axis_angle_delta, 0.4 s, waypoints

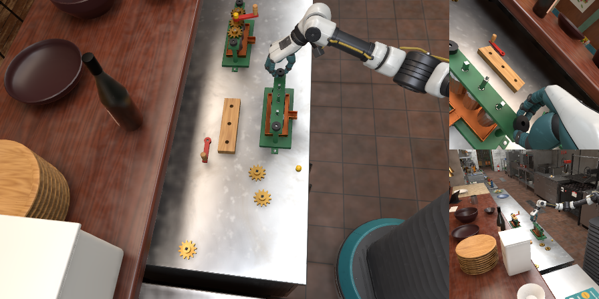R 516 -611 135, 0 0 -100, 100 9 0, 20, tips 15 28 124, 24 63 125, 6 64 125, -10 43 56, -22 42 51. Base. Camera 641 140 1078, 8 -45 -89, -99 4 -11

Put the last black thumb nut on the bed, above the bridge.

position: 0.0 0.0 -0.7; rotation: 0.64 -0.34 -0.69 0.1; gripper: 0.5; thumb: 0.3 3.2 -1.3; index: -0.3 -1.5 -0.6; middle: 0.0 -1.6 -0.7; ring: 0.0 0.0 0.0; little: 0.0 0.0 0.0
base: 0.0 0.0 0.0
